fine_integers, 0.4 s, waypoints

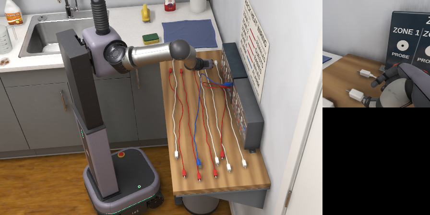R 555 -101 41, 28 65 -71, 92 -39 0, 11, tips 12 23 104, 13 56 106, 5 36 62, -9 34 56. Base. Camera -377 -1566 1328, 30 67 -68, 89 -45 -5
55542,-10143,4067,-21400,-14139,-8869,1096,1208,2269,10421,1308,5640,10561,542,3612,6200,-853,3373,5570,0,0,0

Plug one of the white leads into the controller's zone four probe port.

56624,-7598,1517,-21404,-14131,-8865,472,1308,2669,10421,1308,5040,10561,535,3630,6149,-855,3372,5578,-3,9,1
